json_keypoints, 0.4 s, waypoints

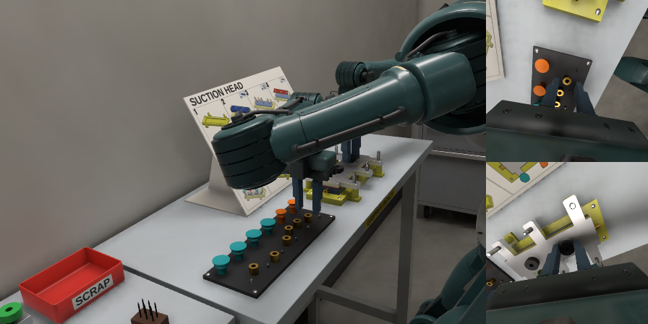R 354 -122 62, 0 1 -100, -26 -97 0, 26. L 335 151 47, 1 0 -100, -100 -1 -1, 30. Base. Camera -67 893 468, 57 -75 -35, -81 -58 -8
{"right": {"points": [354.7, -123.1, 181.6, 360.1, -100.1, 61.7, 348.2, -144.9, 61.5]}, "left": {"points": [334.3, 151.2, 166.7, 310.5, 151.1, 46.5, 360.4, 151.5, 47.0]}, "base": [0.0, 0.0, 0.000]}

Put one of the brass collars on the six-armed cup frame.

{"right": {"points": [354.3, -123.0, 181.8, 360.0, -114.3, 61.9, 348.0, -130.3, 61.8]}, "left": {"points": [334.6, 151.3, 166.5, 310.7, 151.2, 46.3, 360.6, 151.6, 46.7]}, "base": [0.0, -0.1, 0.000]}
